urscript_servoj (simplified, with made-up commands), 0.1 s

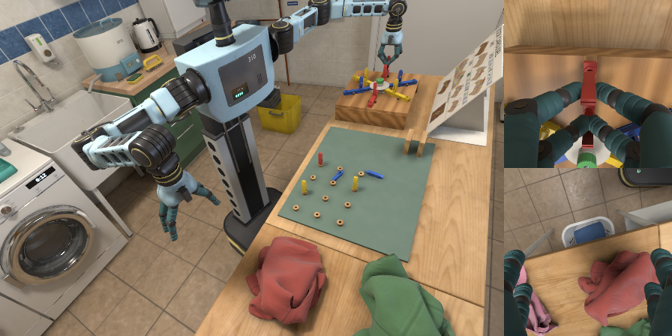R joints -53 85 71 114 -86 107 110, 361 -440 258, 0 0 -100, 0 100 0, 112, tips 19 -66 131, 19 66 131, -19 66 131, -19 -66 131. L joints 83 102 -89 73 -86 87 -13, 289 676 154, -2 -3 -100, 96 28 -3, 5, tips 19 11 129, 19 -10 130, -19 -4 130, -19 6 130. Torso joints 727. Base. Camera 840 -543 776, -62 40 -68, 68 71 -19
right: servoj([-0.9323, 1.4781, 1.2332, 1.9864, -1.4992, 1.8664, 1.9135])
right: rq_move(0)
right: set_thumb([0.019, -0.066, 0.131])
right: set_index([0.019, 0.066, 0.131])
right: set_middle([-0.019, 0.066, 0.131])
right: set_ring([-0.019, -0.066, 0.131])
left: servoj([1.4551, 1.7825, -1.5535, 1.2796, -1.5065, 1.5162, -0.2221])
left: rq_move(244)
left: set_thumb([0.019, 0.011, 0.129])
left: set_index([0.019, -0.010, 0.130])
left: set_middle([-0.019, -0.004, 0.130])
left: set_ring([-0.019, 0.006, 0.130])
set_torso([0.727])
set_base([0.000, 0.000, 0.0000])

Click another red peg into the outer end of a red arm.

right: servoj([-0.9324, 1.4790, 1.2329, 1.9856, -1.4991, 1.8662, 1.9136])
left: servoj([1.4495, 1.7785, -1.5635, 1.2754, -1.5014, 1.5027, -0.2218])
left: rq_move(255)
left: set_thumb([0.019, -0.013, 0.114])
left: set_index([0.019, 0.029, 0.099])
left: set_middle([-0.019, 0.034, 0.097])
left: set_ring([-0.019, -0.033, 0.098])
set_base([0.000, 0.000, 0.0001])
